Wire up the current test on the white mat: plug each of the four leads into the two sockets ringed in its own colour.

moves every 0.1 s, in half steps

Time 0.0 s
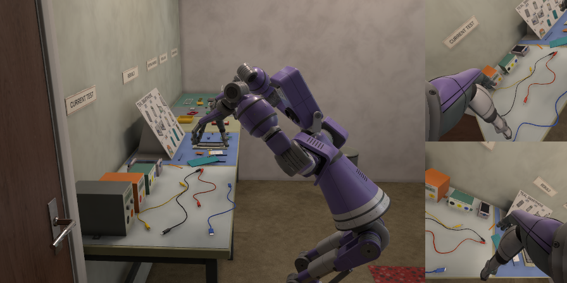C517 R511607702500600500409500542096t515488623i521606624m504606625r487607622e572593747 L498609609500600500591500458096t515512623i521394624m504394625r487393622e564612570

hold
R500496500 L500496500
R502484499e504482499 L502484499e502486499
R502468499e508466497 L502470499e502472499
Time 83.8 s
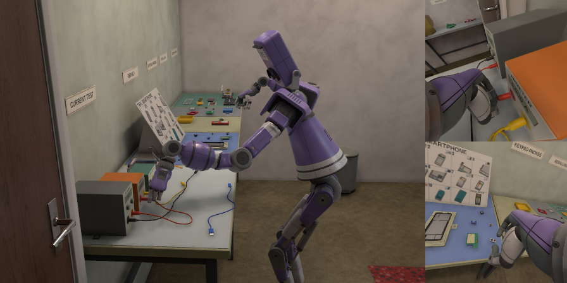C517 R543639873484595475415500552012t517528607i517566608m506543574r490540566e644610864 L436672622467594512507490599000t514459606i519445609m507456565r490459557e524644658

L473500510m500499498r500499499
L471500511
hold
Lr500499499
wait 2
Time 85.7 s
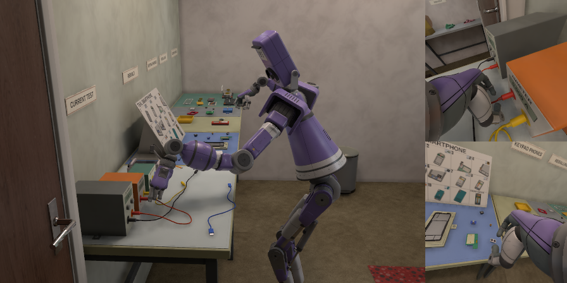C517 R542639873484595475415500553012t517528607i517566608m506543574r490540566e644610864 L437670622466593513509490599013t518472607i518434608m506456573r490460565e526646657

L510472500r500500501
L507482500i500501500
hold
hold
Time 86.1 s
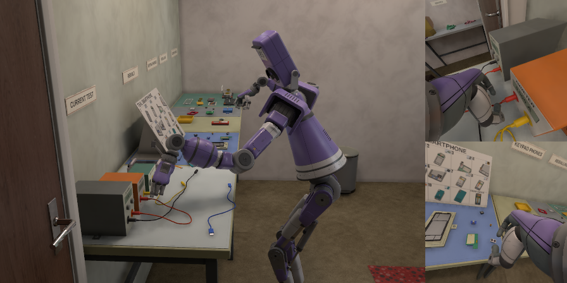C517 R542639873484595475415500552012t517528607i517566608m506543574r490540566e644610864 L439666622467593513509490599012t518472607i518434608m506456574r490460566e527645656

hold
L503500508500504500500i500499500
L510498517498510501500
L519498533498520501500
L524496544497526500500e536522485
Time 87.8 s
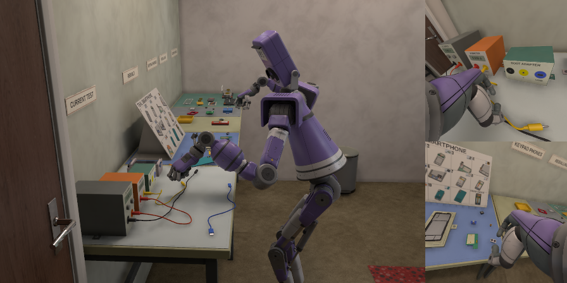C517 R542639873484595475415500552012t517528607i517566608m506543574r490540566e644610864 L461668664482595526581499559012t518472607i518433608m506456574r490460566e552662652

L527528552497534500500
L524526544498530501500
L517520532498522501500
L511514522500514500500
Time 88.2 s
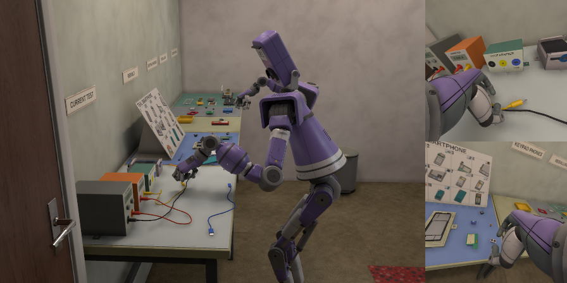C517 R542639873484595475415500552012t517528607i517566608m506543574r490540566e644610864 L466673674488595527591500541012t518472607i518433608m506456574r490460566e558664652

L505506511500506500500
L502502503500502500500
hold
hold
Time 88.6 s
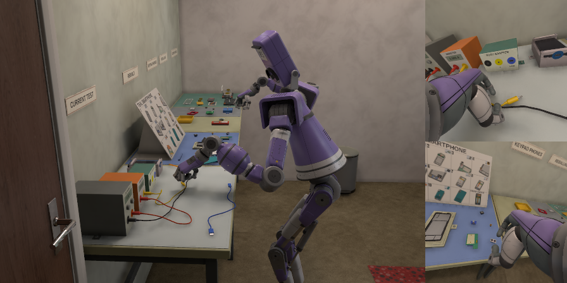C517 R542639873484595475415500552012t517528607i517566608m506543574r490540566e644610864 L467674675489595527593500538012t518472607i518433608m506456574r490460566e559664652

L492508513
L484518526500502500500
L478530538500504500500
L477536543
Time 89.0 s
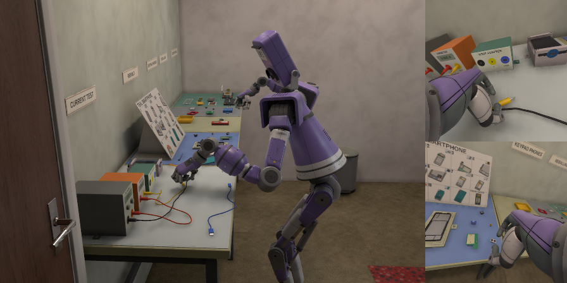C517 R542639873484595475415500552012t517528607i517566608m506543574r490540566e644610864 L464677680489595528593500536012t518472607i518433608m506456574r490460566e557665654

L483538534500502500500
L492532516
L498520504
hold
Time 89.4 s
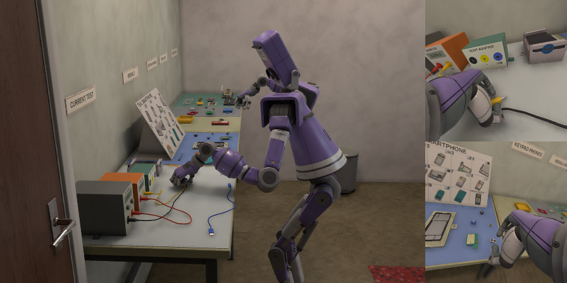C517 R542639873484595475415500552012t517528607i517566608m506543574r490540566e644610864 L462683684489595528593500536012t518472606i518433608m506456574r490460566e556667657

Lt499500500i500505500
hold
Li500505500
Li501505500
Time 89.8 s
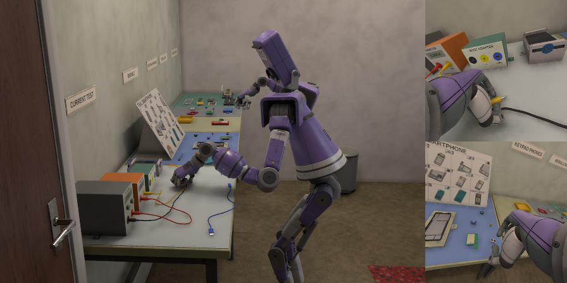C517 R542639873484595475415500552012t517528607i517566608m506543574r490540566e644610864 L462683685489595528593500536010t518472605i518438608m506456574r490460566e556667657

Li501505500
Li501505500
Li500505500
Li500505500
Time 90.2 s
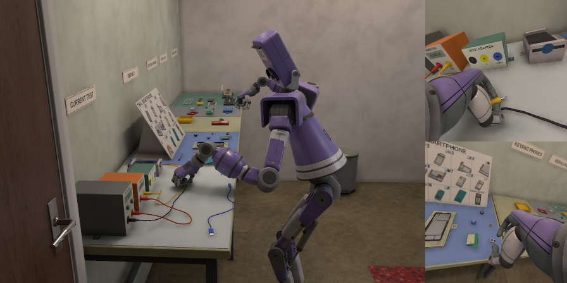C517 R542639873484595475415500552012t517528607i517566608m506543574r490540566e644610864 L462683685489595528593500536006t518472605i519444608m506456574r490460566e556667657

Li501505500
Li501505499
Lt500498501i500502499
Lt500495500i500504497m500500498r500500498
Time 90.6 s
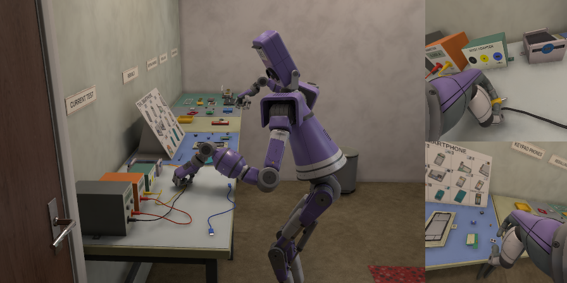C517 R542639873484595475415500552012t517528607i517566608m506543574r490540566e644610864 L462683685489595528593500536004t518471606i519447608m506456574r490460566e556667657

Lt500492498i501507495m500500497r500500497
Lt501492497i502508495m500500497r500500497
Lt500492497i502509495m500500497r500500497
Li501510494m500500497r500500497
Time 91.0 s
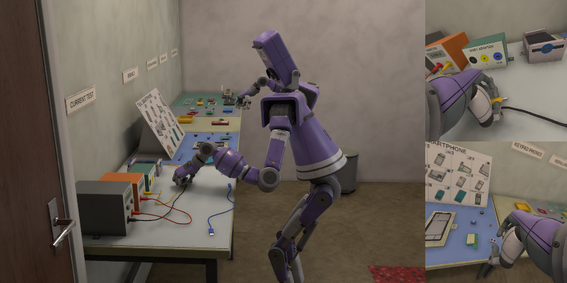C517 R543639873484595475415500552012t517528607i517566608m506543574r490540566e644610864 L463683685489595528594500535002t518468607i523446610m506456570r490460562e556667657

Lt500492496m500500497r500500497
Lm500500497r500500497
hold
Li495509494m500500497r500499497
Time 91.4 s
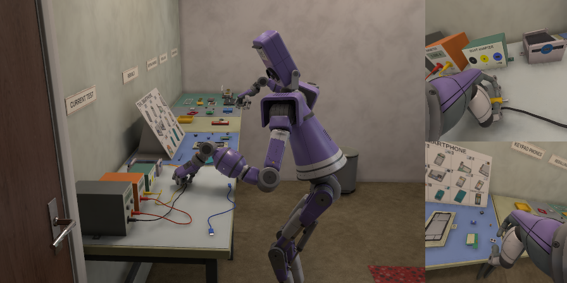C517 R542639873484595475415500552012t517528607i517566608m506543574r490540566e644610864 L463683685489595528593500535002t517468608i526447609m506456567r490459558e556667657

L493508497
L492502496t501492495i497511494m500500497
L487500495i502511493m500499498r500499499
L480500492
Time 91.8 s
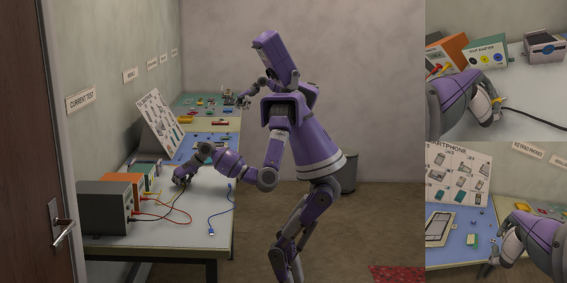C517 R542639873484595475415500552012t517528607i517566608m506543574r490540566e644610864 L461682684490595528593500536002t518468608i519447610m506455563r490458556e555667657

L481500491
L483500493
L487500495
hold
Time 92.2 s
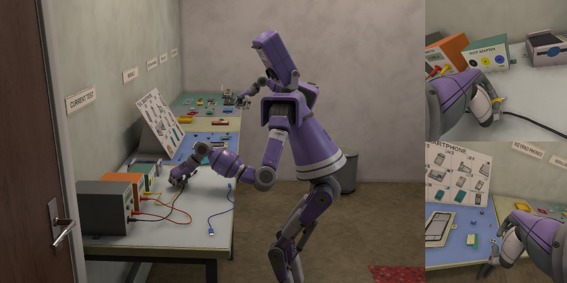C517 R542639873484595475415500552012t517528607i517566608m506543574r490540566e644610864 L458682683490596528593500536002t518467608i519446610m506455563r490458556e552666657

hold
hold
L493498497
L485496493
L480496492
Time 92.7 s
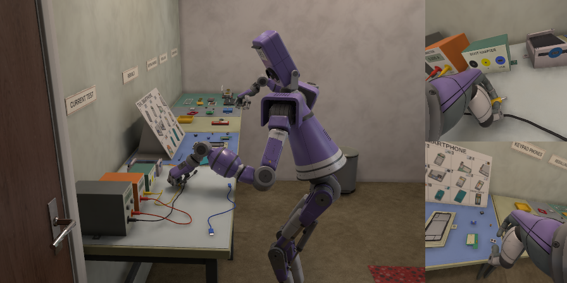C517 R542639873484595475415500552012t517528607i517566608m506543574r490540566e644610864 L456682682490596528593500536002t518467608i519446610m506455563r490458556e551665657

L480500492
L480504492
L484506494t500494496i502509494r500499500
Lt500498499i501503499r500499500
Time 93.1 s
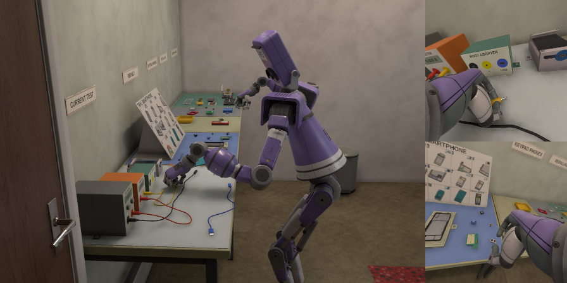C517 R542639873484595475415500552012t517528607i517566608m506543574r490540566e644610864 L452682681490595528593500536002t518467607i519446610m506455563r490457556e548664657

L500502500t500501500i500499500r500501500
L503502500t500502500r500501500
Lt500502500i499499500
L503502500t500503500i499498500
